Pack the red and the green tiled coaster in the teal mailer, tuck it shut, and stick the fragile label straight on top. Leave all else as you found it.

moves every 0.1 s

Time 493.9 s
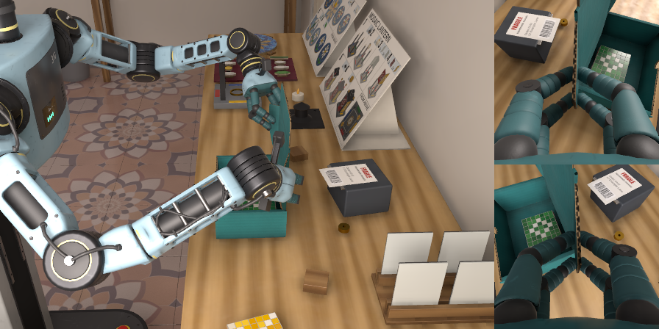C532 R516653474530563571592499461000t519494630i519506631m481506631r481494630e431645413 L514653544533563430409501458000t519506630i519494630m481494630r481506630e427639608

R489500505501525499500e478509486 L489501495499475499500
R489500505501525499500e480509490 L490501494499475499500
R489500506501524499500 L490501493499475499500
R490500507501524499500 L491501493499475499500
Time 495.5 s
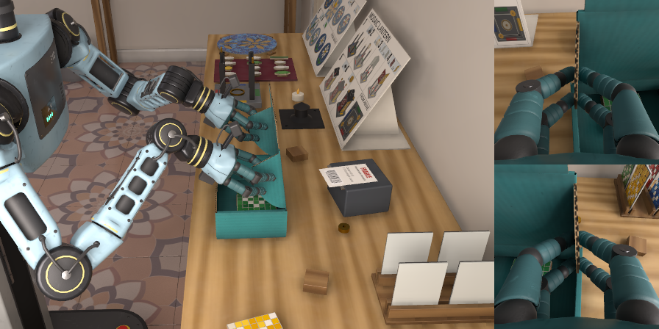C532 R507655483586550505506499400000t518494630i519506630m481507630r481494630e417663428 L506654536586551499498501400000t519506630i519494630m481493631r481506630e418658593

R488510508504513482500 L489511492497486481500
R487512506503508479500 L487513494498492478500
R486515503502503477500 L487515496500497476500e467514502
R486516501501500476500e465507489 L487517499501499476500e460515501
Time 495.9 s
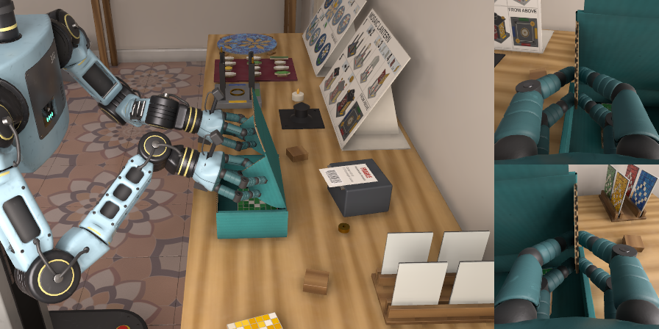C532 R504657484595530495493504400000t518494630i519506631m481506630r481494630e409667429 L502657534595530509511497401000t519506630i519494630m481494630r481506630e411663591

R487518499499498476500e463507491 L487518500502501476500e457514499
R488517498499497477500e463506495 L488518501502503477500e460511499
R490514499498497482500e471505499 L490514501502503482500e468508498
R493510500498497488500t500519489i500471480m500471480r500527482e480503501 L493510501502503487500t500476485m500536470r500466473e477506496
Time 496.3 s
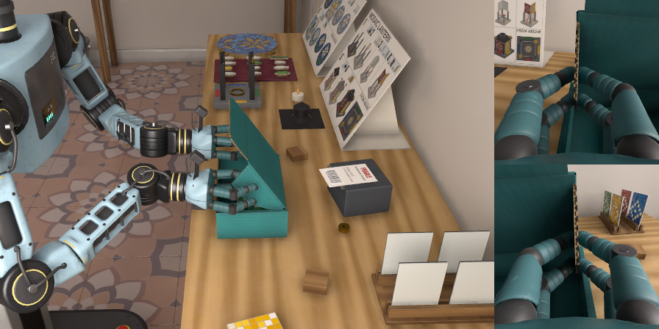C532 R500662483600505497496504400000t518494630i519506630m481506630r481494630e397669426 L499662534600505508508496400000t519506630i519494630m481494630r481506630e398667591

R496506500t500507497i500489495m500489495r500510495e489502501 L496506500
R498503500500499497500t500499500i500501500m500501500r500499500
Rt500497500i500503500m500503500r500497500
Rt500495500i500505500m500504500r500495500
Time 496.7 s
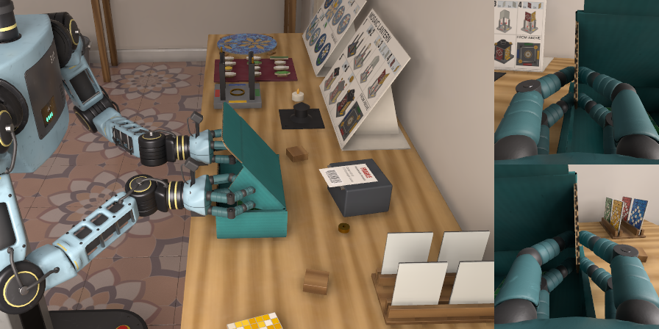C532 R499663483600499498498503400001t518492631i519509631m481509631r481492631e395669427 L498663535600499506506497400000t519506630i519494630m481494630r481506630e395668590

Rt500487500i500513500m500512500r500486500
Ri500514499m500513499r500488500
Rt500492500i500509500m500513499
Ri500503500m500504500r500497500 L499500500
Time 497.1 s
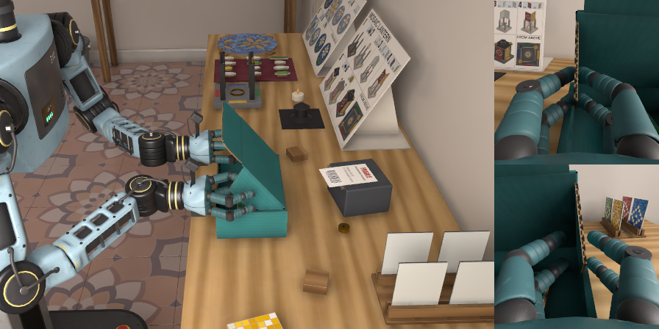C532 R499664484600499498498503400025t518480631i519521631m481522631r481481630e395669427 L498663535600499506506497400000t519506630i519494630m481494630r481506630e395668590

Rm500499500
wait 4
R500500500
hold
hold
hold
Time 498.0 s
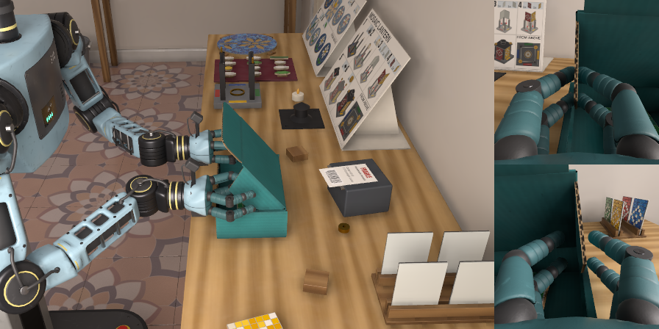C532 R500664484600499498498503400025t518479631i519521631m481521631r481480631e395669427 L498663535600499506506497400000t519506630i519494630m481494630r481506630e395668590

R487498499499498501500
R474497499498495503500
R465495495496491505500e474491473
R465493490495488507500e471486467
